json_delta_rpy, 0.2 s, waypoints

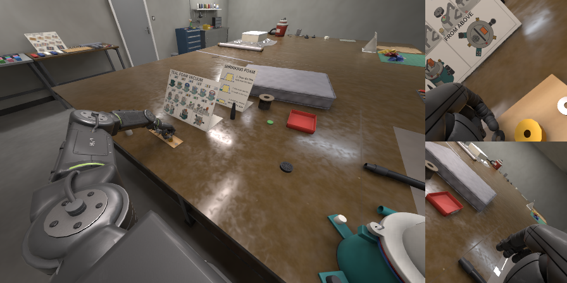R 547 -344 353, 25 5 -97, 95 20 26, 81, tips 13 -10 103, 18 89 104, 3 90 105, -11 90 102, -24 88 86. L 481 632 11, 0 0 -100, -100 0 0, 6, tips 15 -25 91, 15 -51 91, 5 -37 60, -8 -34 53, -18 -33 48. Base. Head 36 43. Camera 120 50 568, 59 43 -68, 59 -81 0

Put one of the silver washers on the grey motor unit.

{"right": {"position": {"x": -0.2, "y": -0.2, "z": 0.0}, "rotation": {"roll": 0.0, "pitch": -0.1, "yaw": 0.0}, "thumb": {"thumb_x": 0.0, "thumb_y": 0.1, "thumb_z": 0.0}, "middle": {"middle_x": 0.0, "middle_y": -0.1, "middle_z": 0.0}, "ring": {"ring_x": 0.0, "ring_y": -0.1, "ring_z": 0.0}}, "left": {"position": {"x": -0.6, "y": -0.5, "z": 18.9}, "rotation": {"roll": 0.0, "pitch": -0.1, "yaw": 0.0}, "grip": 0.00, "thumb": {"thumb_x": 0.0, "thumb_y": -3.0, "thumb_z": -1.0}, "index": {"index_x": 0.5, "index_y": 3.5, "index_z": -1.5}, "middle": {"middle_x": 0.0, "middle_y": 0.0, "middle_z": -3.0}, "ring": {"ring_x": 0.0, "ring_y": 0.0, "ring_z": -1.3}, "little": {"little_x": 0.9, "little_y": 0.0, "little_z": -1.6}}, "base": {"forward": -0.1, "left": 0.1, "turn_left": 0.0}, "head": {"pan": -0.1, "tilt": 0.0}}
